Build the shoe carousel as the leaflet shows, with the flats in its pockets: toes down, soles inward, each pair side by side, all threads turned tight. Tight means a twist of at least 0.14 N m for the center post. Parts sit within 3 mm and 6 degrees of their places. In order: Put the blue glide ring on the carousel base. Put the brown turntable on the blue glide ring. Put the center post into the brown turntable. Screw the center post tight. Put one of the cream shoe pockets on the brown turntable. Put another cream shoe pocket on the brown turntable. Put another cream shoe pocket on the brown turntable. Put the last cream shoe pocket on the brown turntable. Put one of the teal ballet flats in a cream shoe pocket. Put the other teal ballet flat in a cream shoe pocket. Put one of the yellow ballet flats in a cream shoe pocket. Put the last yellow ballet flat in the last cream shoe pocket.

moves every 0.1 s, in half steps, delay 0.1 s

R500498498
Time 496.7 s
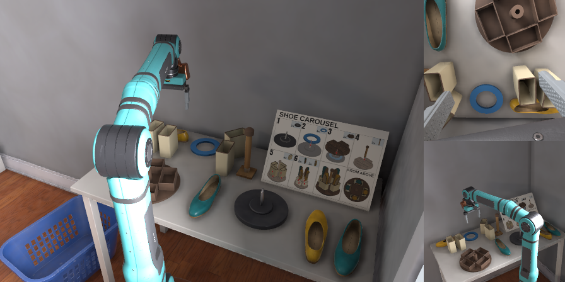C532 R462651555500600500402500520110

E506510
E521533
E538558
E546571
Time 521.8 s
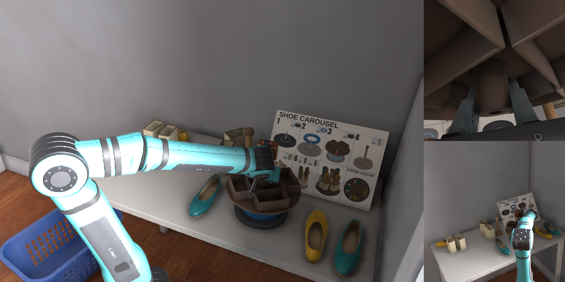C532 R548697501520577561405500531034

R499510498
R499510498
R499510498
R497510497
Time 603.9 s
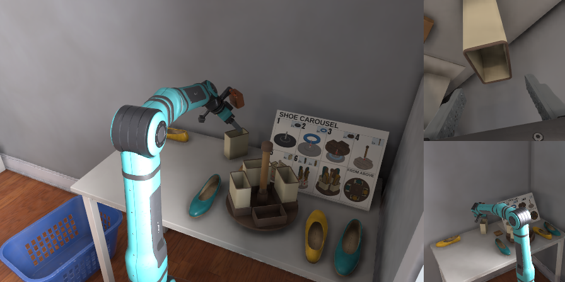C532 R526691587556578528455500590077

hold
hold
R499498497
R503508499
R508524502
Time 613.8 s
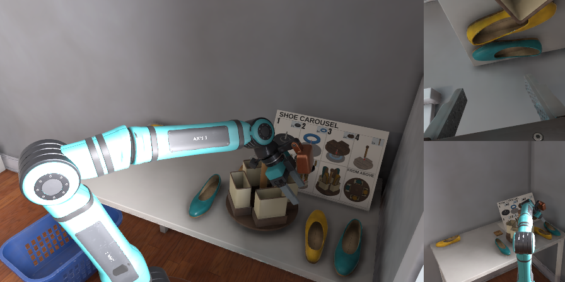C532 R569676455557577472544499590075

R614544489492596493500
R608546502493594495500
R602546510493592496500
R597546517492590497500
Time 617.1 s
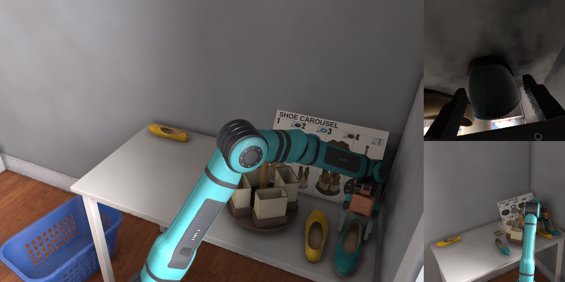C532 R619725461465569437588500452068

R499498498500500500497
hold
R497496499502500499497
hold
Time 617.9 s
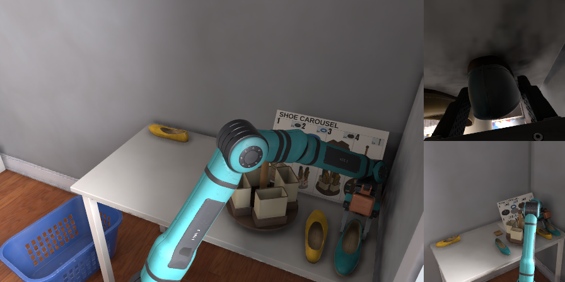C532 R619725461465569437588500452056

R499496498500500500497
R497496499500500500500
hold
hold
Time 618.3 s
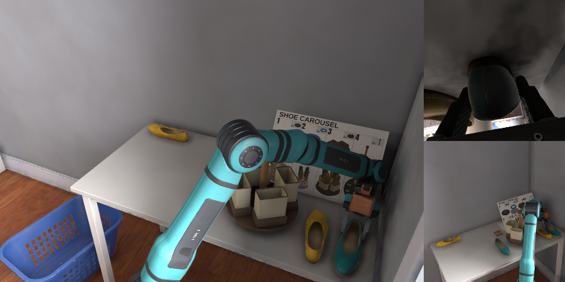C532 R619725461465569437588500452055

hold
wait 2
R497480495
R494460489
R489430481
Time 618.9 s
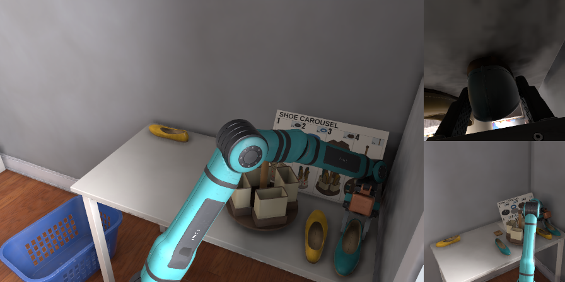C532 R619724461465569437588500452055

R483410473
R477400462
R472400454
R473414451
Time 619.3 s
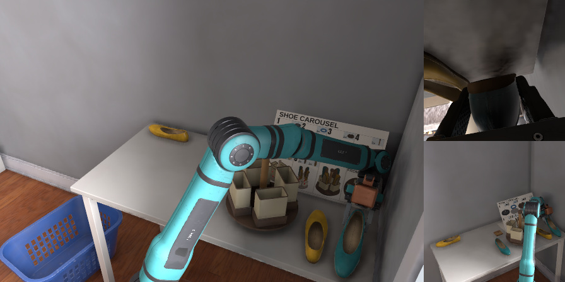C532 R617711456465570437588500452055

R476432456
R484458470
R490478485
hold
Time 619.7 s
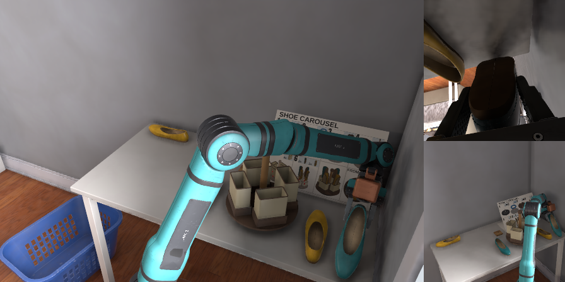C532 R613700450465570437588500452055

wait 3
R496496497
hold
hold
R497474499500500500490
R496450502504496503490
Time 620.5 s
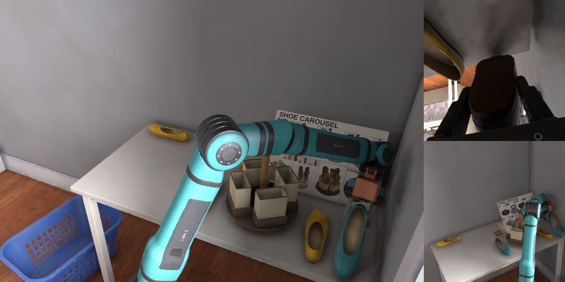C532 R613700450465569437588500452055

R484420513515484510490
R471402530529468520500
R452394547542450530500
R441392558551438534500
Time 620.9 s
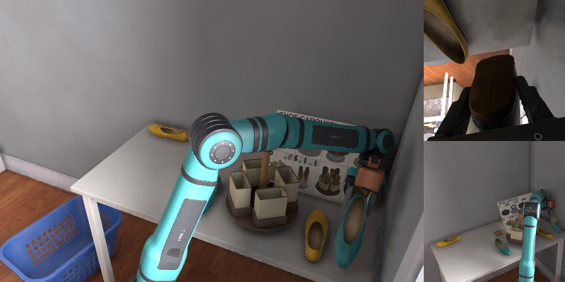C532 R610688453467573440592511462054

R437394559555428535500
R438396557556422533500
R442398550556418529500
R445400545554418527500
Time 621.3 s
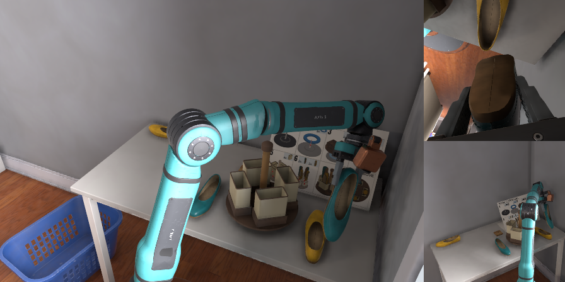C532 R601671463473584453594534508054

R444404548551416522500
R441408552550412520500
R437416560548410515500
R432422567546408511500
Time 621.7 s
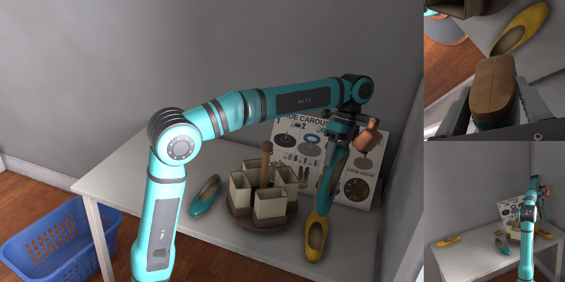C532 R591656471481593468571535560054

R427428577544408507500
R424434585542406503500
R417442590539410501500
R415450593535414498500
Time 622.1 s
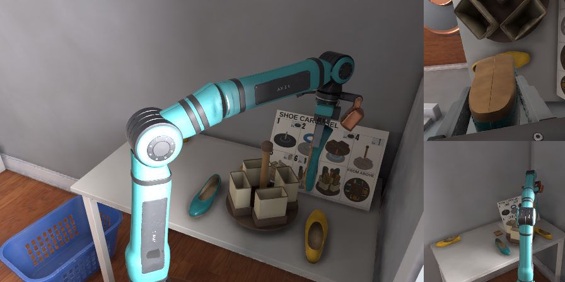C532 R580644484490598484528518594054

R423470585530430495500
R436490570522446496500
R458514544514466496500
R478528524508482499500
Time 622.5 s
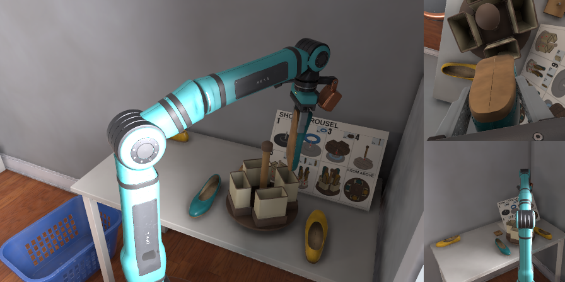C532 R568640497496600497489503599054

R491524507504492499500
R496514501
hold
hold
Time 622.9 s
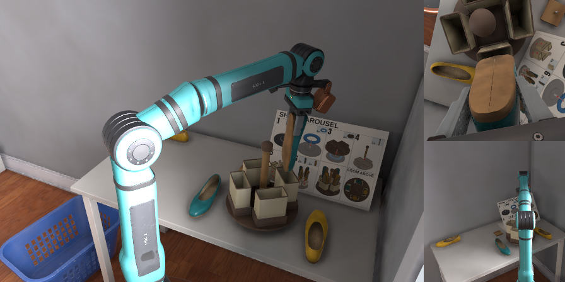C532 R566644499496600499483500599054

hold
R496512497498498498500
R494530497496498497500
R494554497496498497500
R494568497
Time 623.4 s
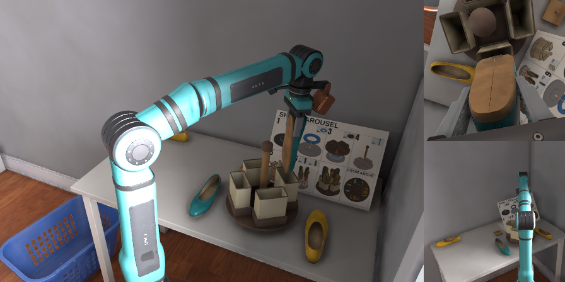C532 R566646499497600498482501598054

R496580497
R498582498
R504582501500500502500
R510576502499500506500
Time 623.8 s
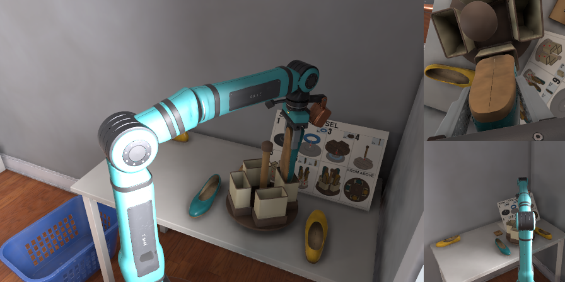C532 R566659499498600497482502598054

R514570503498500510500
R514562501498500512500
R512546500498500510500
R508532499499500508500
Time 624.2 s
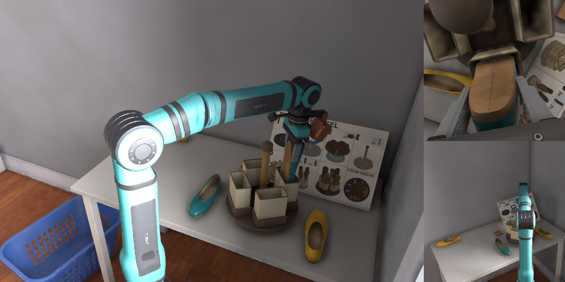C532 R568672500493600496482502598054

hold
R500506498
hold
hold
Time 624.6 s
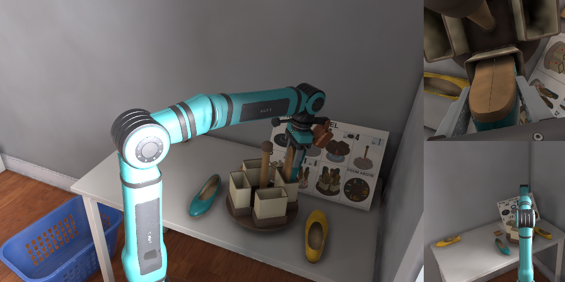C532 R569676500489599496482502598054

hold
R498498500500500500522
hold
hold
hold
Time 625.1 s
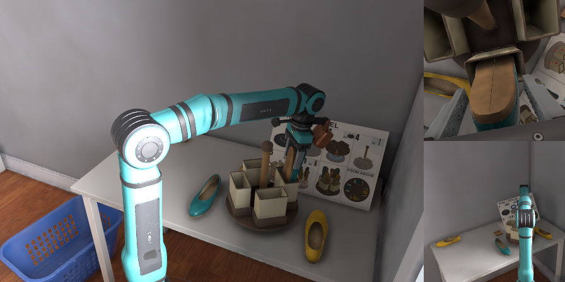C532 R569676500489599496482502598076

hold
hold
R500474498500500500508
R502450500
R506418501
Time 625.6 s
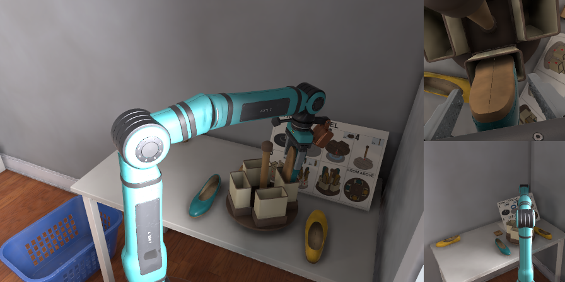C532 R570675500489599495482503598084

R508400503
R503400507500496500500
R491412515498492502500
R465442532493486503500
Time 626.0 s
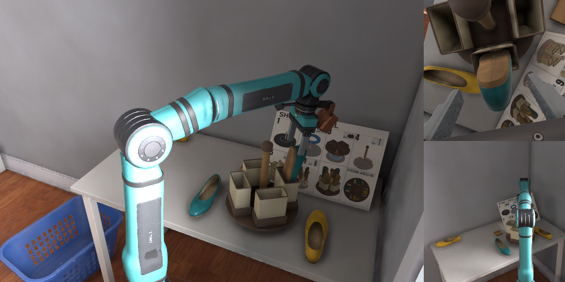C532 R571660501490599495481502598084

R439470551491480506500
R411504568486472509500
R392528574482466512500
R383548571480460517500
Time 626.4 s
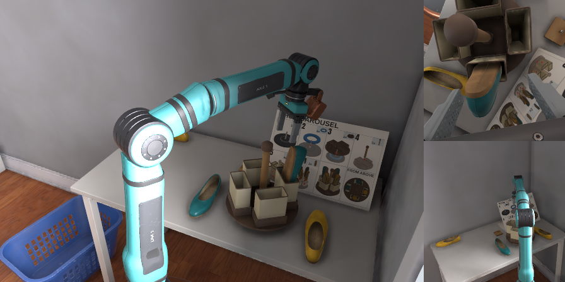C532 R561655509487598488469507595084

R376562562480456520500
R374574540479454524500
R373582520478452525500
R373590500479452527500
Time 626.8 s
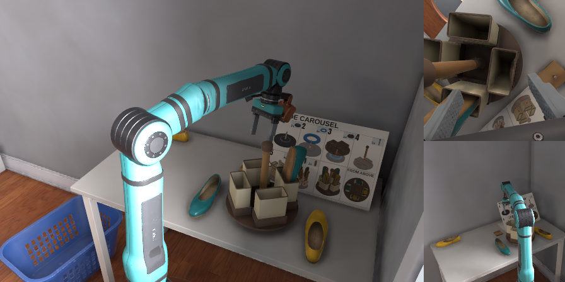C532 R541666519482594472445514583084

R374592494480454528500
R375594500480456530500
R377592512481458531500
R385596525483462532500
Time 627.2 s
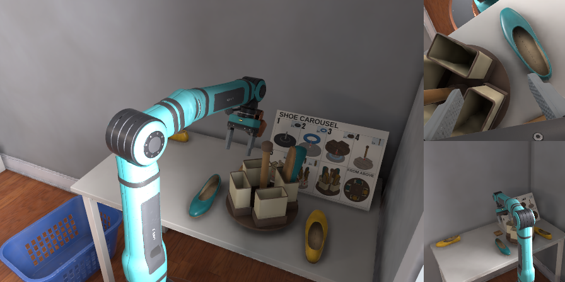C532 R521681519477587456424513563084

R395602531486466531500
R417606528489472527500
R440604520490478522500
R465588510494486515500
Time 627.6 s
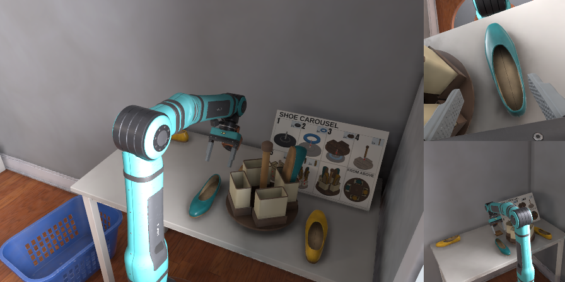C532 R505698524474578443411504546084

R482568505
R494540501500498504500
R497518499
hold
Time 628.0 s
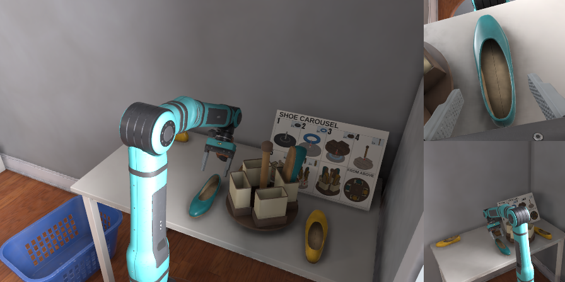C532 R502709525473575440409500542084

hold
hold
R497516493
R493536485
R489560476
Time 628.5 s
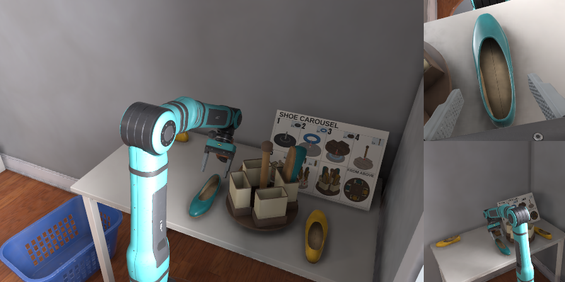C532 R502711525472576441409500542084

R485570474
R486566475
R488550479
R493530486
